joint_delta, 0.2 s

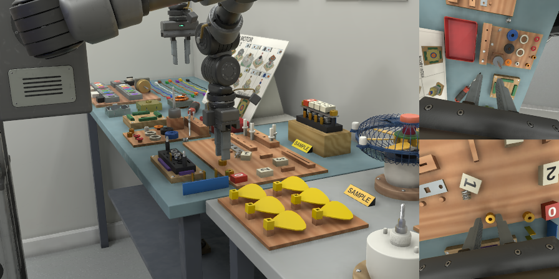R joints 105 0 -126 107 -52 5 10, 446 -47 889, 0 0 -100, 7 -100 0, 27. L joints 135 46 -132 120 -70 23 -113, 450 350 1074, 0 0 -100, -100 0 0, 27. Torso joints 748. Base. Camera 69 -1175 1274, 28 92 -28, 95 -30 -3

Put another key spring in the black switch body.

R521489520460485548508500 L500500500499500500499500 B500500500
